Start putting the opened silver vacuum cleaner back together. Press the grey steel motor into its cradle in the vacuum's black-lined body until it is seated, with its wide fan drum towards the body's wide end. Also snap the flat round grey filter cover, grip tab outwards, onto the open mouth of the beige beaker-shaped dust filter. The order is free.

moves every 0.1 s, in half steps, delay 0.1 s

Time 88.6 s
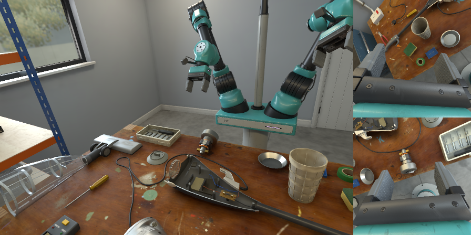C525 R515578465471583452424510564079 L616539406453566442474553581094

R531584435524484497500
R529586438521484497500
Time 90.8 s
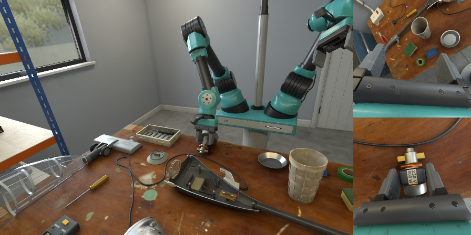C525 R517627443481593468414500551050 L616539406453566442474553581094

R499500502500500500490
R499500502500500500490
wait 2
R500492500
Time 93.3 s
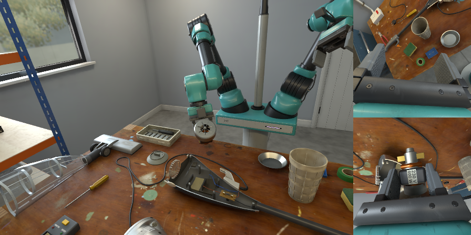C525 R515603422512593465598484492050 L616539406453566442474553581094

R499490473512574458500
R498490472515572458500
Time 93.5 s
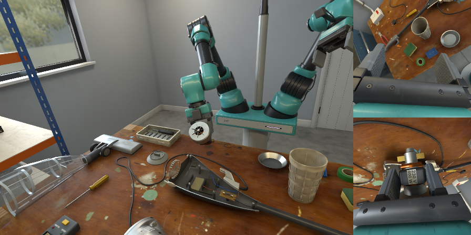C525 R515603419518592466588470464050 L616539406453566442474553581094

R499490470518572457500
R497490469522572456500
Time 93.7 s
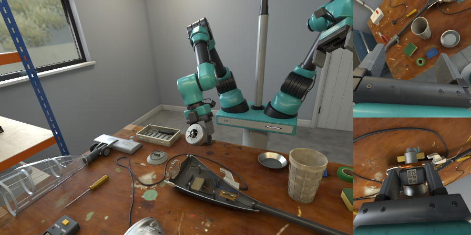C525 R515602416524591467569460440050 L616539406453566442474553581094

R499490470525572455500
R496490471528570458500
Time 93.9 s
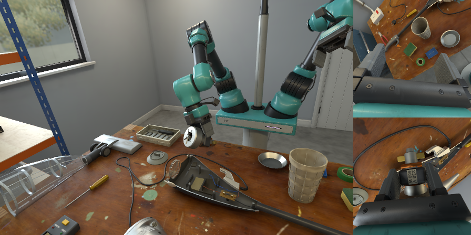C525 R515601413531590468542457420050 L616539406453566442474553581094

R497488469531568460500
R497490466533568460500
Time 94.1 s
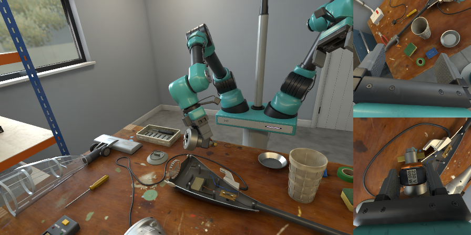C525 R514601409537588470513463408050 L616539406453566442474553581094

R497492466536568460500
R496494465539564463500
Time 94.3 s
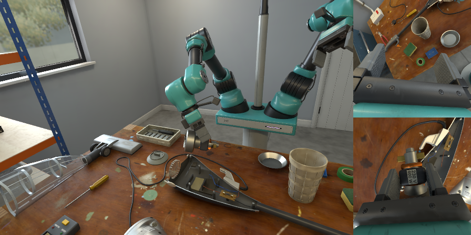C525 R514600405543586472484477404050 L616539406453566442474553581094

R496494465537558466500
R498498472528542476500
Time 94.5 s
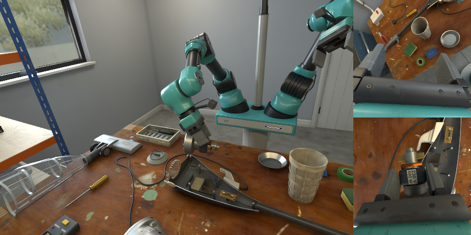C525 R514600401550583474457497410050 L616539406453566442474553581094

R497504485517526486500
R498504493508512494500
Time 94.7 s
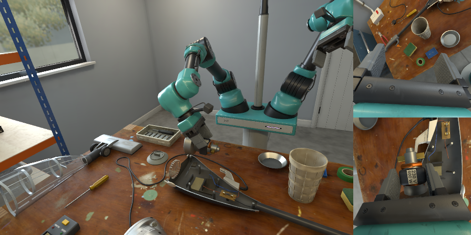C525 R514600400551582475452503412050 L616539406453566442474553581094

hold
R500498500502500501500
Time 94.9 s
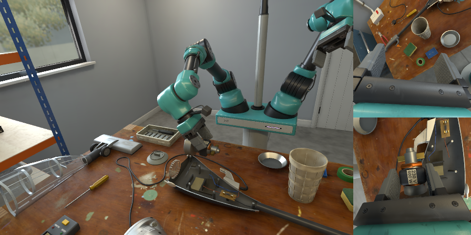C525 R513601399552582474450504413050 L616539406453566442474553581094

hold
hold
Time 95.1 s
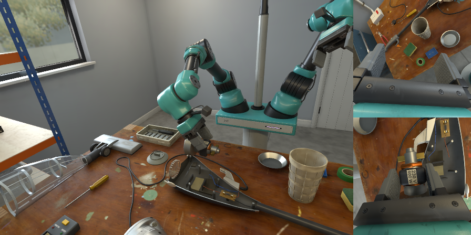C525 R513601399551582475450505413050 L616539406453566442474553581094

R492500491502500501500
R482506477
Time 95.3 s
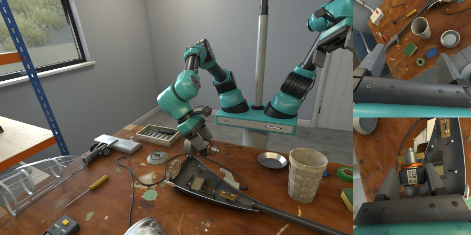C525 R513601398551582475450505413050 L616539406453566442474553581094

R471516460
R463524445
